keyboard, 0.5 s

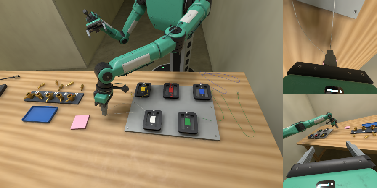R -362 402 983, 35 16 -92, -93 15 -33, 110. L -252 541 394, -26 92 -29, -10 -32 -94, 0. Camera 586, -10 74 67, 99 13 0

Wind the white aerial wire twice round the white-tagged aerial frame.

L> d19 s77 k8 q12 j14
